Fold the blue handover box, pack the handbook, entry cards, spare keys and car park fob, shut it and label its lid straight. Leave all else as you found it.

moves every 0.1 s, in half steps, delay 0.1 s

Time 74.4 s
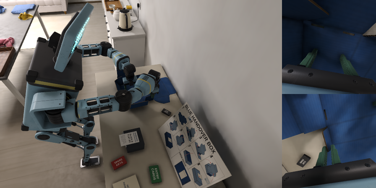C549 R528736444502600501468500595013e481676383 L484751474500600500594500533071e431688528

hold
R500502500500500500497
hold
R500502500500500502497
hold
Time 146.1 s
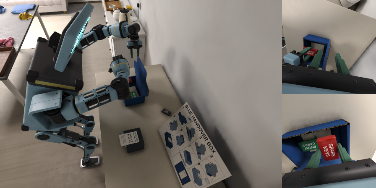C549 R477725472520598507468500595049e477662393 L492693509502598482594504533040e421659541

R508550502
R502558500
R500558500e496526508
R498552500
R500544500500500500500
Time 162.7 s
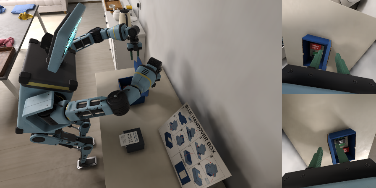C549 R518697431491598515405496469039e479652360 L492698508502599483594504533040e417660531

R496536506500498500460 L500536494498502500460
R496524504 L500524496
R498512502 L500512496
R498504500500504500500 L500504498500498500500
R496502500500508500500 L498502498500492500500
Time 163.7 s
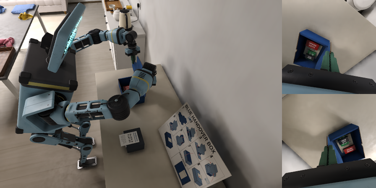C549 R513704431497599516400497498002e480655355 L489705505508599485580503560002e413665535

R474498506500564498500 L480500480502438500500
R472498508500564498500 L482500478500438500500
R474498510502562498500 L484502476500438500500
R474500514502562496500e496482502 L486502476500438496500
R474500516504562494500e496478508 L486504474500438494500
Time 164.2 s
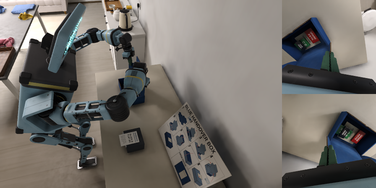C549 R507704432508599515413499550001e479651351 L485705499515599493539501592002e409664539

R474502516506562492500e496480510 L488504472500438492500
R474504516508560490500e496482512 L488508472500438490500
R472506516510558486500e496484512 L488510472498440486500
R472510516514554482500e496484510 L484512472498444480500
R468520508518542472500 L476522476502458468500
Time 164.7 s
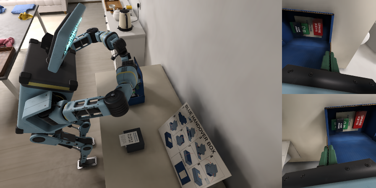C549 R499706437526596510459501591001e478646354 L481706491528596507477499597002e409664539

R462528500520528460500 L470530480508472458500
R458536492520516450500 L462540484512484450500
R460542490520508446500 L462546486514492446500e476534518
R466546490520504448500 L466548490514496446500e484544506
R472544492518502452500 L474546492514498452500e492554500
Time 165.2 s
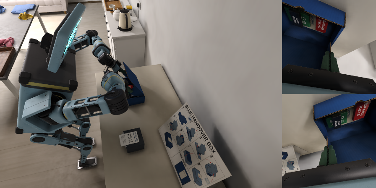C549 R489715436566572520476495597001e478646357 L472716486565572524460506592002e404671542

R480542494516500454500 L480544496514498456500e496560494
R486542496516500458500 L486542498514500458500e496560490
R490536498514500464500 L490536498512500464500e498552488
R492528498510498472500 L494528500510498472500
R500504498500498496500 L502504502502500498500
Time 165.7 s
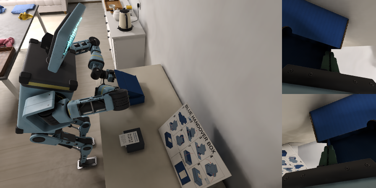C549 R485725434587542527474492596002e478659371 L468726484586541530463509593002e402686541

R508478500490498524500 L510478506494500526500
R514458502486498540500e502428442 L514458508490500542500
R516456502484498544524 L514456508490502546524e494462512
R514462502488496536500 L512464506492502538500e496480506
R508476502494496522500 L508476504494504524500
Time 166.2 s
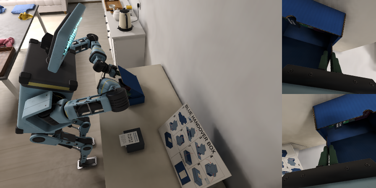C549 R487718434574563523473496596011e478649363 L470719486573563526463505593018e401680543

R504488502496498510500 L504486500
L502492500500500502500
L500498500
hold
hold
hold
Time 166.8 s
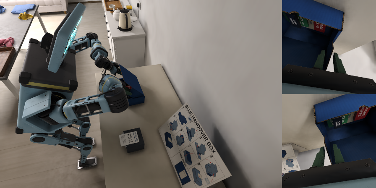C549 R488716435569569522472497596026e478645359 L471717486568569524464503593026e402677543

R494498498500500498500 L492498498500500498500
R486494496502498496500 L484494496500500496500
R474486494500494494500 L474492502500502496500
R466478496498486492522 L466496512496506498500
R466472506490470494500 L468508538484512506500
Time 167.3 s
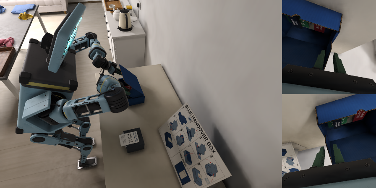C549 R484714434571566525469498595026e478645359 L467716486570567523465504594026e400677544

R468470514482454496500e488460478 L476518562474516516500
R470468518478444498500e482450470 L498518568472516530500
R472470520476442500500 L524512560476512542500
R476468520476442498500 L550504546480508550500
R476468522480444496500 L564502536484504554500e578474474
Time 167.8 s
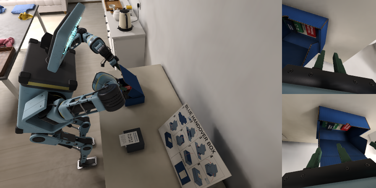C549 R476706437559569541434513574048e474634353 L465719500556583501473517595026e379672553

R476466526482448490500 L568500526488504548500e596478462
R478464530484450486500e486476492 L570500520492504542500
R478464532488454484500e494490492 L568504516492502536500
R482466530490458482500e496492496 L566504514494502530500
R484468530492460480500 L564504512496502526500
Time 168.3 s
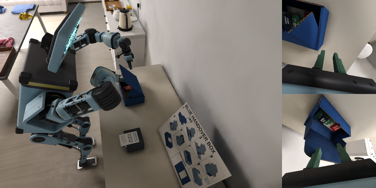C549 R469697445543572554410531531048e470626349 L483720507516598488469516594026e403668543

R482466534494458480500e498496500 L560506502498500524500
R480462536492454478500e498496500 L560508484502500520500
R482458538492452476500e498498502 L556508468506500518500
R490456540492454476500e500500502 L540508460508500514500
R504454538494462480500e504508502 L524506464508500508500
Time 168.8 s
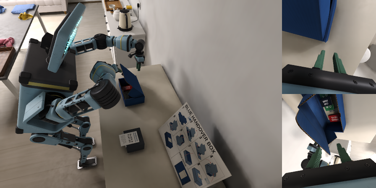C549 R464686455532569566416552487048e469624349 L500721504493599487468510594026e426667522

R524460530496478488500e508514498 L512504482
R536472520 L504502496
R526486508500498500500
hold
R502500500
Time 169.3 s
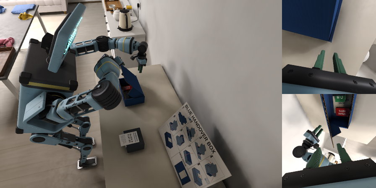C549 R469678461527568568422557473048e470626349 L502722500490599489467507594026e431667514

R500500500
R500504500500500498500 L500502500
R502522502502502496500 L502504496
R506540504502502494500 L504506490500500500540
R516550504 L506508484500502498540
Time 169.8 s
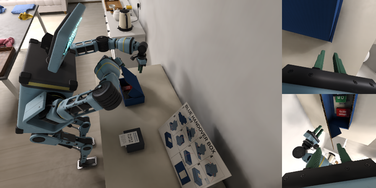C549 R469681461529567569423559474048e471627350 L503723500491599489467507594027e431667513

R526548506500502496500 L506512478500502498540
R526540508e512524510 L506514474500500500540
R520530506500500500460e508518508 L506514472500500500528
R512518502500500500460e504508502 L506514472
R504508500502500500460 L506514472502502498500
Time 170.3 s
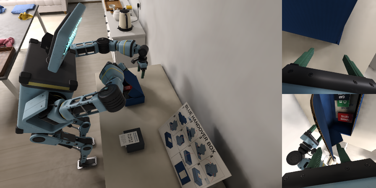C549 R475692463530566568424560475038e474634352 L504726493491599490468507595090e433669510

R500502500500500500469 L506514476
R498504500500500496500 L504512480500500498500
R486514496506500480500 L502512488
R476526492510500464500 L500510494
R474530492512500452500 L498510494
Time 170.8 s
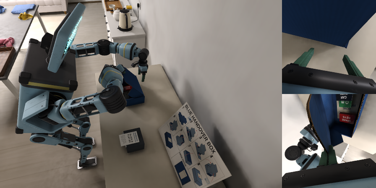C549 R474693462535562570428566477002e475637353 L506729488493599490469507595090e434671507

R480528496514500446500 L498510494
R486524498516500444500e514560542 L500510496500500498500
R490522498516500444500e508556544 L500510496e498500504
R492520498516500444500e506558544 L498510496
R494520500516500444500e502556548 L498510496
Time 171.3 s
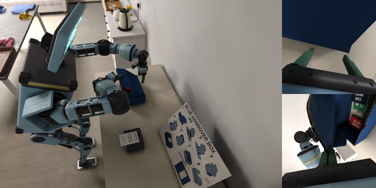C549 R469701461558525577471595491002e479653361 L505732487493599490469507595090e434672508

R496518500518500442500e498556548 L498508496
R498518502518498442500e498572530 L498508496
R500518502518500444500e498592508 L496508496500500498500
R502520502516500446500e494600492 L496506496
R504520502514500456500e492584486 L494504496
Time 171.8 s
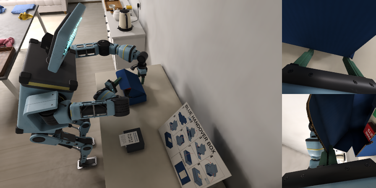C549 R469705461560485578517598506002e479672370 L505734486494599491469507595090e433673509

R506524500510500468528e492564484 L494504496500500500500
R508528500504498484500e492548482 L492504498
R508530502498498500535e494536476 L492502498
R506532502492496518500 L492502498500502500500
R502530500488494532500 L492502498
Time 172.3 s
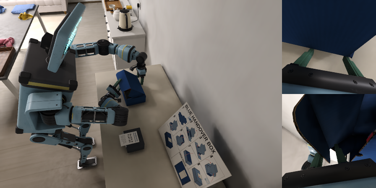C549 R470712461553466577539591513033e477688365 L504735485496599491468507595090e432673511

R502524500486492540500 L494502498
R504522500484490544500e510470474 L494502496
R504518500482490548500e512460474 L494502496500502502500
R502514500484492544500e510464476 L496502498
R502508500490496528500
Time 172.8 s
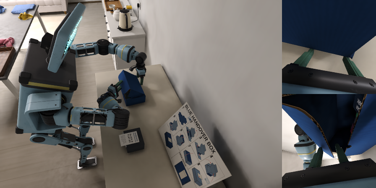C549 R470718461553498585501600501039e479684358 L503735485496600491468507594090e431673512

R502504500
hold
hold
R502506500494498522497
R500508498488494542475
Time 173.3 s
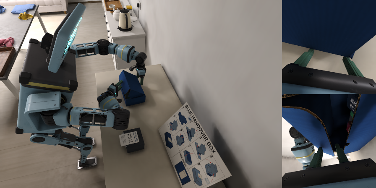C549 R470719461551506586492600498037e479681356 L503735485496600491468507594090e431674512

R502504498486494548500e506450476
R504508498486494550500
R506504500486494552500
R502500500488494552486e502444484
R502498500488496550500
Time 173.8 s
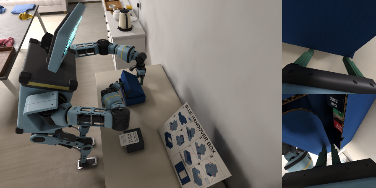C549 R470719461536535587452586485007e480671350 L503735485496600491468507594090e431673512

R500502498488498548500 L496500500500502500500
R502504498488498548500
R502510498488498546500
R500516498486500546500 L498500498
R498522498486502544500
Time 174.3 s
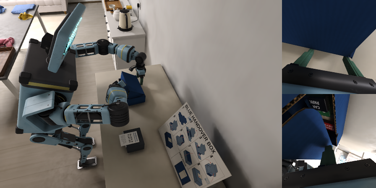C549 R469721461512555582421556474000e480658348 L503735485496600491468507594090e431674512

R494524498488502536500
R490526496490502530500
R486522494492500524500
R484518492492500522500
R480520492492502520500
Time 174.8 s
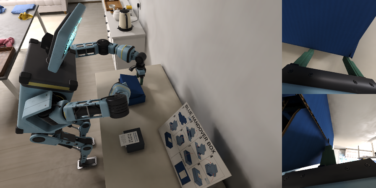C549 R467727460495564577409529470000e479650354 L503735485496600491468507595090e431674512

R478520494494502518500
R480528494494500518500
R486534496494500518500
R492536498494500518500
R494536498494500520500
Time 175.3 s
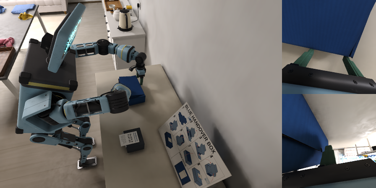C549 R462734458485567573405511470000e478648359 L502735485496600491469507595090e431674512

R498530500496500516500
R500526500498500510500
R498520500
R500512500500500504500
hold
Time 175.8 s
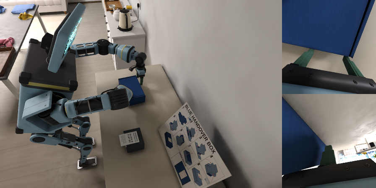C549 R462741458478567571405501470000e478650364 L502735485496600491469507595090e431674512

hold
hold
R498494498 L502492500
R496480496 L504478500
R490458490502498500500 L504458500
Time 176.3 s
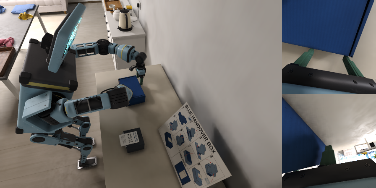C549 R461740458478568570405500470000e478649365 L503734485496600491469507595090e431673512

R486440482502498496536 L502442498502500500460
R496428472504498482500 L494434486504500500460
R514428460508496466500 L482438470506500500460
R534450444508494458500 L472442462508500498466
R550476430506494456500 L466450458508500498500e496466508
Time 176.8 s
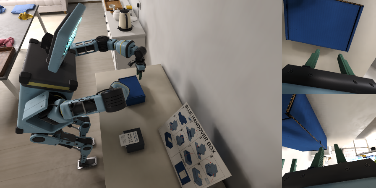C549 R462723450488567573407519468036e476638353 L501719480496600495469504595049e432666512

R558492422504496456500 L472464468506500500500e498472502
R560498418502496456500 L484478480504500500500
R560500418502496458500 L494490490
R562500418502498458500 L498498496
R562500418500498456500e468520416
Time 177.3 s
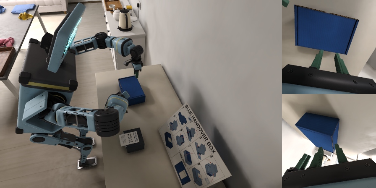C549 R479721429513564576424556466036e472641326 L496711474497600499469500595036e431660514

R560498420498500456500e464526418
R558498422498500456500e458548410
R556498426496500454500e454566412
R542498444496502456500e460564430
R526496464496504462500e468558452 Le500500500
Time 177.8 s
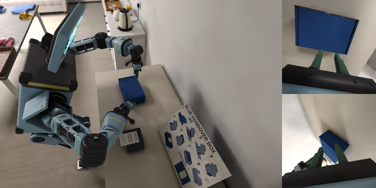C549 R495720408538554575454581464036e462652302 L496711474497600499469500595036e431661514

R514496482498504476500
hold
hold
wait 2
L500500502 B500500499
L498500504 B500500498
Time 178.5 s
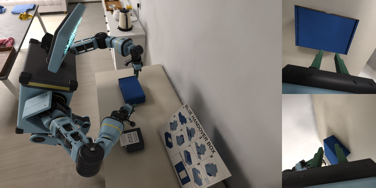C549 R497720404547549573466587464036e458660296 L496711474497600499469500595036e431661514

L498500508500498500500 B499501496
L496500512 B499501494
L494500516500496500500 B499501492
L494500518 B499501490
L494500518500496502500 B498501489
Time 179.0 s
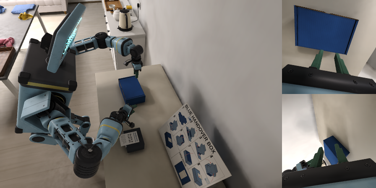C549 R497720402548549573465587465036e455660294 L496711475497600499469500595036e431661515

L495500522500494500500 B498501488
L493500526500494500500 B497501486
L491500528500494500500 B497502484
L490500531500492500500 B497502483
L490500533500492500500 B497502482
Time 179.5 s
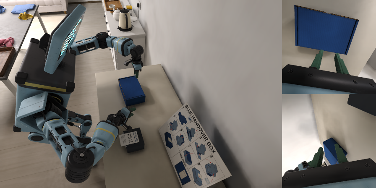C549 R495720396552549570463587467036e448660290 L496711474497600499469500595036e432661516

L489500535500492500500e482494528 B497502481
L487500535500492500500 B497502480
L488500538500492500500 B497502479
L489502540500492500500 B497503478
L488500540500492500500 B496503477
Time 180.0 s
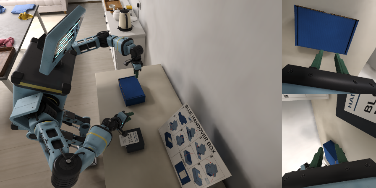C549 R492720388556549567461587469036e437660284 L495711475497600499469500595036e434661519

L486500541500490500500 B496503477
L487498541500490500500 B496502476
L488500543500490502500 B496502476
L487502542500490502500 B496503476
L486500543500490500500e477496532 B496503476
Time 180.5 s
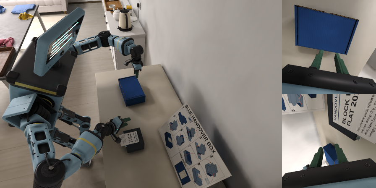C549 R487720376563549561458587473036e424660279 L496711474497600499469500595036e436662521

L487498545500490500500e476496533 B497503476
L487500543500490500500e478498531 B497503476
L487502541500492500500 B496503476
L488498542500492500500 B496502477
L486500541500490500500 B496502477
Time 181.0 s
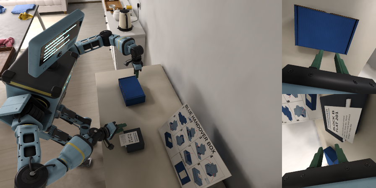C549 R481720365568549555456587477036e409660275 L496711475497600499469500595036e438661524

L488500538500490500500 B496502478
L488500537500492500500 B497503479
L488500535500492500500 B497503480
L490502534501492502500 B497502481
L490502533501494502500 B497502482
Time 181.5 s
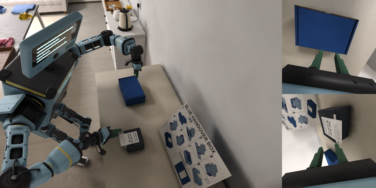C549 R475720356572549549454587481036e396660272 L496711475497600499469501595036e439662526

L491500528500494500500 B497502483
L492500526500494500500 B498501485
L492500526500494500500 B498501486
L495500521500496500500 B498501488
L496500518500496500500 B498501489
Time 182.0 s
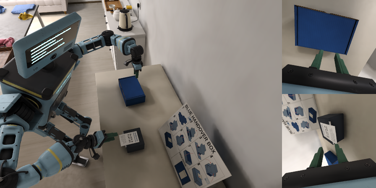C549 R470720350575549544453587484036e386660270 L496711474497600499469500595036e441663527

L495500516500496500500e489490513 B498501491
L496500514500496500500e493494508 B499501492
L497498511e493500508 B499501494
L499500507 B499501496
L500500504
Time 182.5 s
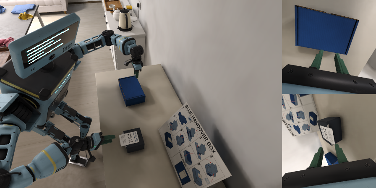C549 R467720346577549542453587485036e380660270 L496711474497600499469500595036e441662527

hold
hold
hold
R503506501502500495500
R505514502503500489500
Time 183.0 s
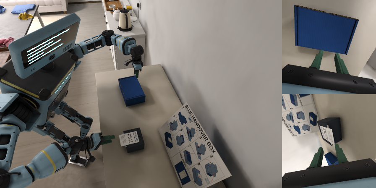C549 R467720346577548542453587486036e380660270 L496711475497600499469500595036e441662527

R507526501505500481500
R509534500507500476500e491572500
R512536500508500473500
R518530504507500476500
R522524506505500481500
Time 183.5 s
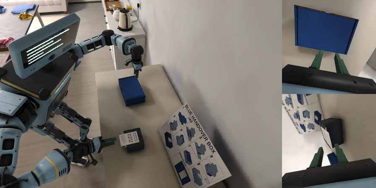C549 R470728347585530544471595491036e378676270 L496711475497600499469500595036e441662527

R524512507504500486500
R527506508
R527502508501502497464
R520502507501500497500
R514502504
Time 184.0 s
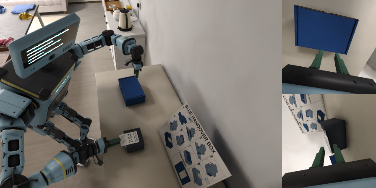C549 R476730348587521544479598494027e382685273 L496711475497600499469500595036e441662527

hold
hold
hold
R500500500
R500494500
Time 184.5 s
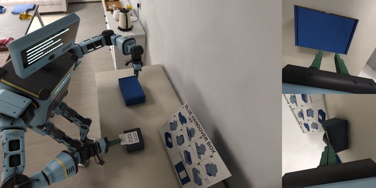C549 R478730349587520545481598494000e383685273 L496711475497600499469500595036e441662527

R497480499
R495468498
R497456499501500497500
R504448503501500493500
R508448518501500490500
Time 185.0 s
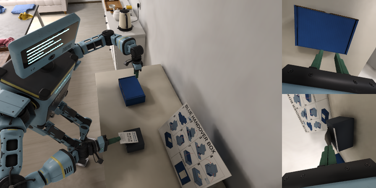C549 R477722349587519545482598495000e382682272 L496711475497600499469500595036e441662527

R510454538503500489500e527492508
R509470566e555494520
R508486589502500495500e574508534
R506496602e583516546
R507498604501498497500e585516554
